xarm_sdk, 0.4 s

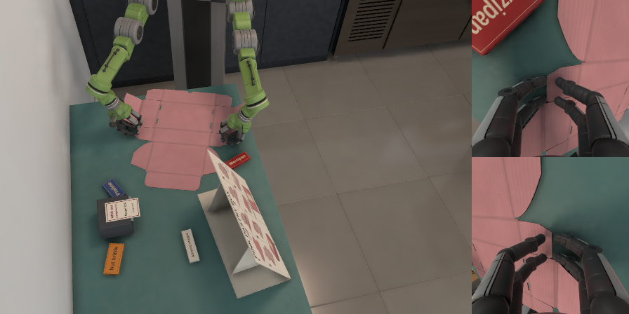R 578 -188 19, 1 40 -91, -1 -91 -40, 13, tips 19 -15 147, 18 14 147, -18 15 147, -18 -14 146. L 587 197 19, -2 -40 -92, -2 -92 40, 13, tips 18 14 147, 18 -14 147, -18 -14 146, -18 15 147. Base. Camera 1738 240 1428, -60 0 -80, -6 100 4
right.set_servo_cartesian([578.1, -187.6, 19.5, -156.2, 0.0, -0.9])
right.set_gripper_position(87)
right.move_thumb(18.5, -14.8, 146.9)
right.move_index(18.4, 14.1, 146.8)
right.move_middle(-18.4, 14.5, 146.6)
right.move_ring(-18.4, -14.2, 146.3)
left.set_servo_cartesian([586.6, 197.0, 19.3, 156.3, 0.4, -1.4])
left.set_gripper_position(86)
left.move_thumb(18.2, 14.4, 146.7)
left.move_index(18.4, -14.3, 146.8)
left.move_middle(-18.4, -14.2, 146.4)
left.move_ring(-18.4, 14.7, 146.5)
base.move(0.0, 0.0, 0.0)

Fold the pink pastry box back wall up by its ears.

right.set_servo_cartesian([577.3, -179.0, 13.6, -155.7, -0.4, -1.4])
right.set_gripper_position(89)
right.move_index(18.4, 14.9, 146.9)
right.move_middle(-18.4, 14.8, 146.7)
right.move_ring(-18.4, -14.4, 146.4)
left.set_servo_cartesian([584.9, 188.4, 13.6, 155.7, 0.1, -1.6])
left.set_gripper_position(92)
left.move_thumb(18.2, 14.1, 146.0)
left.move_index(18.4, -15.3, 146.9)
left.move_middle(-18.4, -15.1, 146.6)
left.move_ring(-18.4, 14.5, 146.3)
base.move(-0.1, 0.0, 0.0)
